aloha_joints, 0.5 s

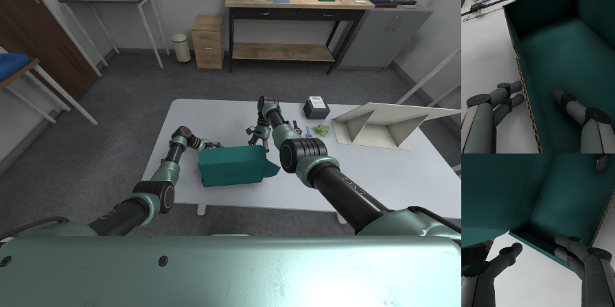R joints 54 -7 27 7 -113 -18, 523 -130 106, -55 13 -83, 77 47 -44, 50, tips 0 -33 146, 12 34 147, -12 33 147. L joints 31 -2 49 43 -82 -27, 563 59 26, -1 -69 -72, -94 26 -23, 44, tips 0 31 145, 12 -31 147, -12 -30 147. Torso joints 743. Base. Head 0 57. Camera 122 -1 741, 54 0 -84, 0 -100 0
[0.537, -0.029, 0.852, 0.747, -1.439, -0.468, 0.35, 0.000, 0.031, 0.145, 0.012, -0.031, 0.147, -0.012, -0.030, 0.147, 0.942, -0.128, 0.467, 0.129, -1.972, -0.309, 0.39, 0.000, -0.033, 0.146, 0.012, 0.034, 0.147, -0.012, 0.033, 0.147, 0.743, 0.000, 0.000, 0.000, -0.001, 1.001]

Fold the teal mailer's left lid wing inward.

[0.529, -0.028, 0.839, 0.742, -1.422, -0.488, 0.45, 0.000, 0.043, 0.147, 0.012, -0.030, 0.147, -0.012, -0.030, 0.147, 0.902, 0.025, 0.539, 0.470, -1.941, -0.128, 0.36, 0.000, -0.031, 0.146, 0.012, 0.031, 0.146, -0.012, 0.030, 0.146, 0.742, 0.000, 0.000, 0.000, -0.002, 1.001]
